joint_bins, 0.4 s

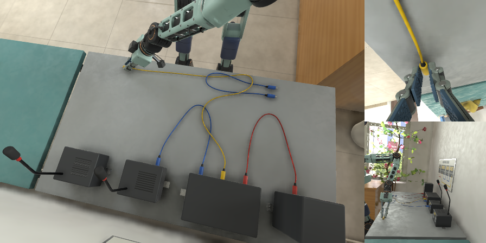R joints -23 76 -45 127 -11 -13 105, 345 -311 31, 4 -66 -75, 100 6 0, 14. Torso joints 415. Base. Camera 750 66 761, -26 -11 -96, -21 98 -6

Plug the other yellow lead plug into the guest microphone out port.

127 121 109 130 96 98 113 0 129 128 128 128
